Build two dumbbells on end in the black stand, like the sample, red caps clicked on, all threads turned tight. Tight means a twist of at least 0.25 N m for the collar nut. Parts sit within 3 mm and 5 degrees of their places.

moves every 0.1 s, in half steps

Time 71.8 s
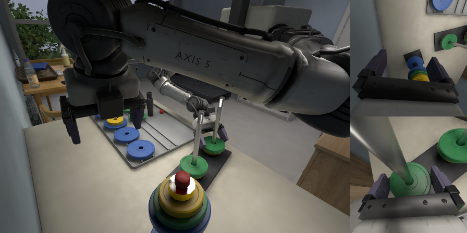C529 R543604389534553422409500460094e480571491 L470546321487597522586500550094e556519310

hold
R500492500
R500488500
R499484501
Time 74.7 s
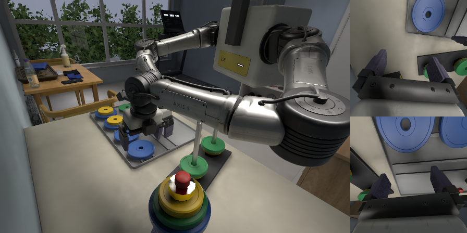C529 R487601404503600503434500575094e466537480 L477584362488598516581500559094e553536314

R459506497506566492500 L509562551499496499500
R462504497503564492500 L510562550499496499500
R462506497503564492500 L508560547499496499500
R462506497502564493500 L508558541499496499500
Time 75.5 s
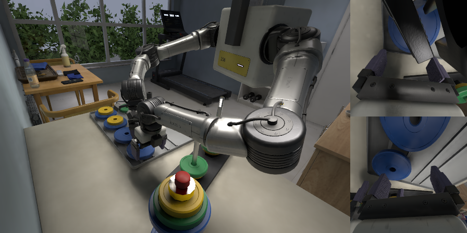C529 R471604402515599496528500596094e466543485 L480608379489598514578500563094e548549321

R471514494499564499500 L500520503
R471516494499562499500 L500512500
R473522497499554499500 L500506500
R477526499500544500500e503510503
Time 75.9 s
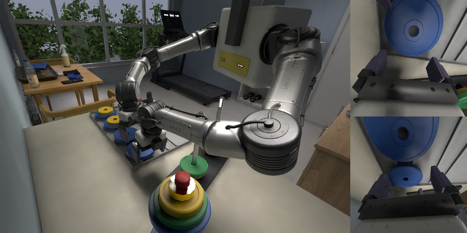C529 R464607401513599489568500574094e467547487 L480611379489598514578500563094e547551322

R486524499500528500500
R492518497499514501500
hold
R500504500
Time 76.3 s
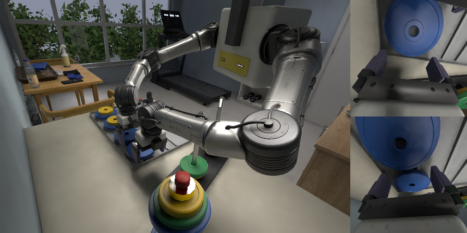C529 R462611401511598487577500563094e468548486 L480611379489598514578500563094e547551322

hold
hold
R500504500 L500506500500498500500
R499510501 L500512500
R499516501501502499500 L501518501
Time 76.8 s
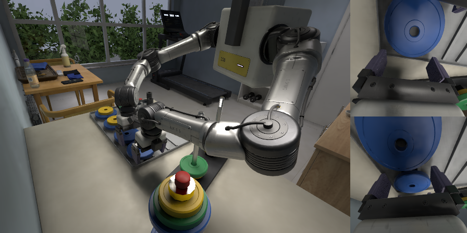C529 R462612401511599487577500564094e468549486 L480612379489598514577500564094e548551322

R500520500 L500520500
R501516499500500500500 L500516500
R500510500 L500510500499500501500
R500504500
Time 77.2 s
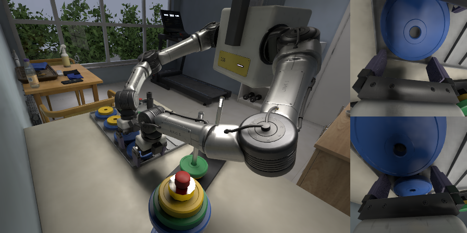C529 R462616401511599487578500563094e469551486 L480616379489598513577500564094e548553323

hold
R500500500500500500486 L500502500500500500486
hold
hold
hold
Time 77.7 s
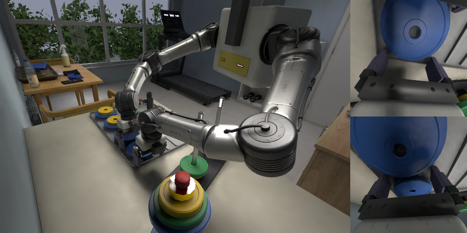C529 R462616401511599487578500563094e469551486 L480616379489599513577500564086e548553323

hold
hold
L499500501
R504500496 L494500505
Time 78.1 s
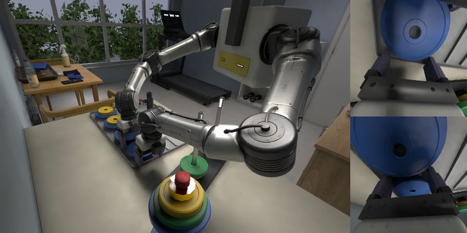C529 R462616401511599487578500563080e469551486 L480616379489599513577500564080e548553323

R508500490 L490500509
R512500486 L487502515
R512498484 L485502519
R514498482 L483502520
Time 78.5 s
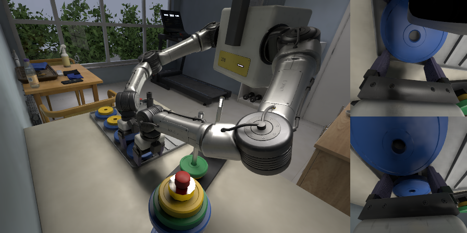C529 R463616400510599489578499563081e469551484 L480616380491599511577500564082e546553324

hold
hold
R515486484 L486488521
R515468484 L486470521
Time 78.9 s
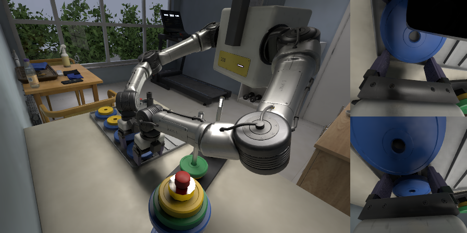C529 R463615401510599490578499563082e469551484 L480615380491599511577500564082e545553324

R512436478494494497500 L485438516505496506500
R510410469493490495500 L487410512505490506500
R507396464493484495500e487448485 L487394506505484506500
R507392461493480495497e488440478 L488388505505480506500
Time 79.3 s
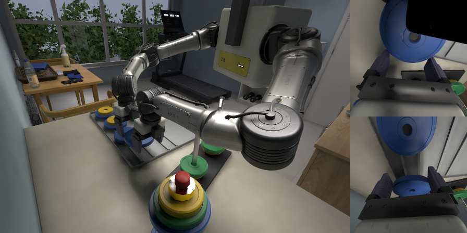C529 R461597398510599490572499569082e466542484 L480598379490599510571500571082e545547321

R509392459493476495500 L490388504505478506500
R510392458496476496500 L490388504505478506500e492450488
R512392459496476496500 L489388502505478506500e491448490
R512392459495476494500 L487386501505478506500
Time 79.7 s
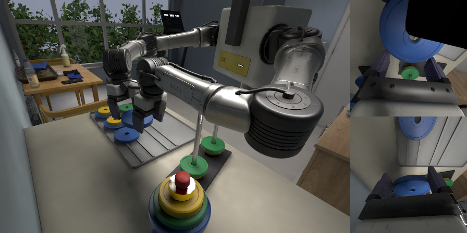C529 R460575393511599492560499580082e465529478 L481576377489599508558500581082e545536318

R512394459495476494500 L487386501504478507500
R513398461495478494500 L487390501504480507497
R516410464495480494500 L486404499504482507500
R517424468496484496500 L484420501504486507500
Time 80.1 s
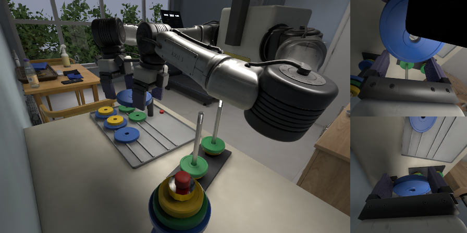C529 R458555388513599494548499588082e466518472 L481556376488599506546501589082e544527317

R520448474497490494500 L484440504504492507500
R521468478496494493500 L484460504504496507500
R522484483 L484476506
hold
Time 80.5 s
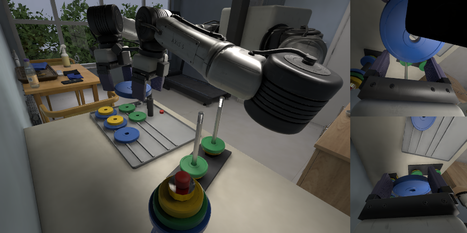C529 R458549387513599494545499589082e467514469 L481550375488599506544500590082e543523317

hold
hold
B498499504
B493498516
B486495533
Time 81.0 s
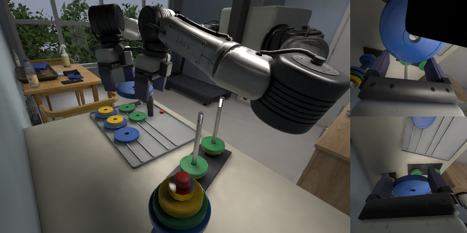C529 R461549384513599495543499590082e468514467 L485549373488599505541500591082e547523317

B479493549
R527498489 L488494508 B474492560
B471492565
B471494566
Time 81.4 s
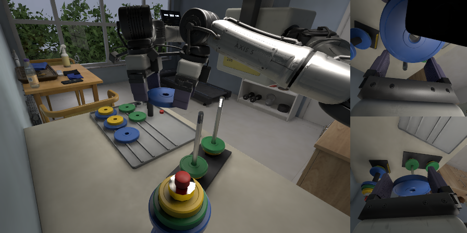C529 R486549371514599497526499597082e476514454 L511550364487599503524500597082e579523319

B473496562
R524496491497496494500 B476498553
B482499540
B490499524
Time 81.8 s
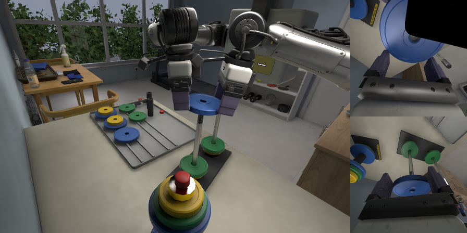C529 R508549362514599500511499599082e487514442 L535550359487599501509500600082e611523326

hold
hold
hold
hold
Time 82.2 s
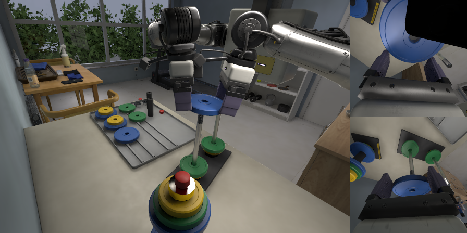C529 R508549361514599499510499599082e488514441 L534549359487599501509500600082e613523327

hold
hold
hold
R523502501 L477498507
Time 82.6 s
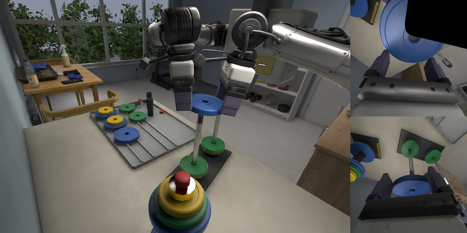C529 R508549361514599499510499599082e488514441 L534550359487599501509500600082e613523327

R518508508 L474504513
R518512505 L475508512
R523514498 L480510505
R527514494 L483510499
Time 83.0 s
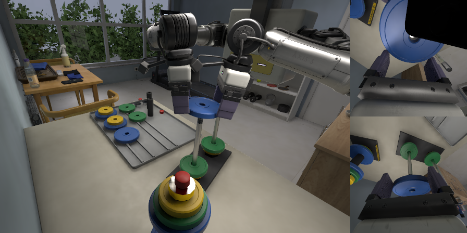C529 R507553363514599499510499599082e486516443 L533553360487599501509500600082e612525327

R527514494 L484508501
R526512496 L482506501
R524510497 L480504502
R526506496 L482500501
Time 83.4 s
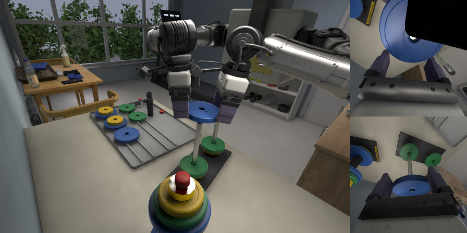C529 R507556363514599499510499599082e486518443 L533556360487599501509500600082e612526327

R526504496 L483498502
hold
hold
hold
R526510496 L482506501
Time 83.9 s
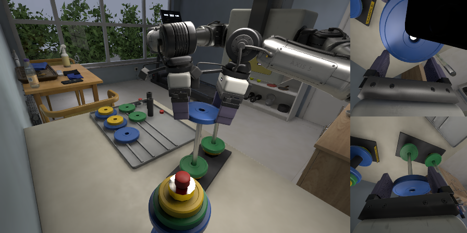C529 R507556363514599499510499599082e486519443 L533557361487599501509500600082e612527327

R526528496 L482522501
R526556496 L483550502
R526578496 L483570502
R529592496 L484586501
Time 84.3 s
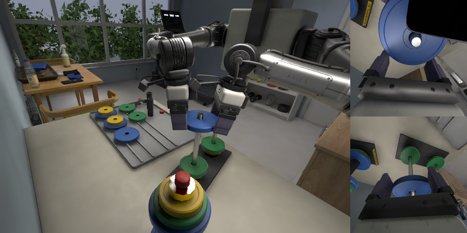C529 R507567362515599499510500599083e486525444 L533567360486599501509500600083e614532328

R528604498e514554498 L486600505
R526596496e516550499 L483592502
R522592494e519552497 L482586501
R526584496e520548498 L483578502
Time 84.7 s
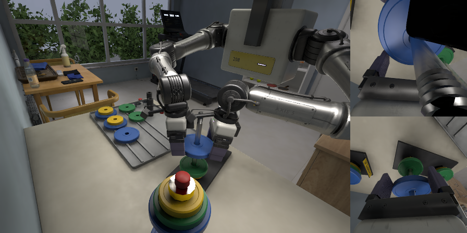C529 R507589363514599499510499599083e489536444 L533590360487599501508500600083e615543330

R526574498e520542495 L484566504500500508500
R524552497e516530496 L483544502
R523532495 L482524501
R523516495 L482508501
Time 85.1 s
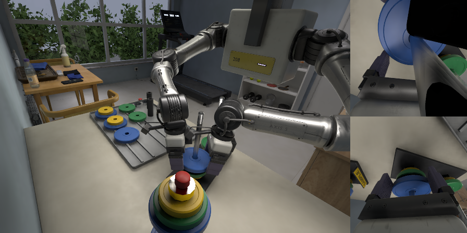C529 R507601363514599499510499599083e491542443 L533602360486599501508500600083e616549332

R524508497 L483500502
hold
R523502495499498493511 L484492501500500508511
R516500496 L492492500
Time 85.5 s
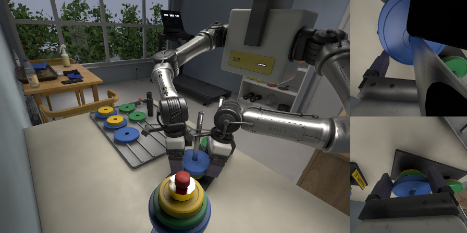C529 R507603363514599499510500599083e492543443 L533604360486599501508500600083e616549332

R507498499 L500490500
R499496499 L506490500
R487500501 L514500498
L510502499
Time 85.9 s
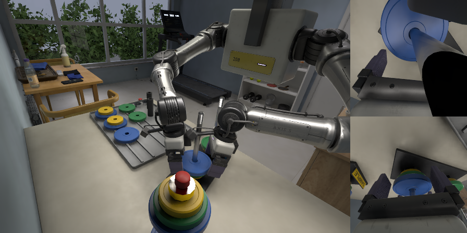C529 R507602363517599499509500600094e492543443 L535603360483599501508501600094e619549332

R496500501
hold
hold
hold
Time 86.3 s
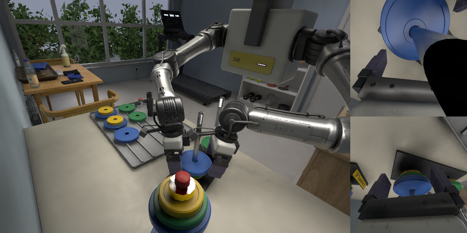C529 R506603363517598499509500600094e491543444 L535603360483598501508501600094e619549332

R496490501 L506488500501500499500
R490478501 L508472500
R487472501 L511448498e508468488
R487474501 L511424498
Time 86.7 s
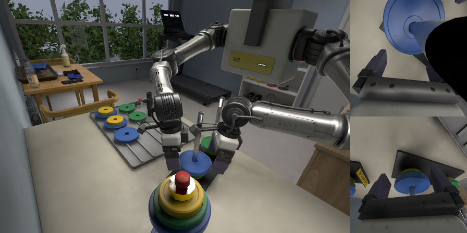C529 R504599363517598499509500600094e490541444 L537596360483599501508500600094e621546330

R492482500 L509402498
R496492498 L506390500
L500384500
R500498500 L493386501
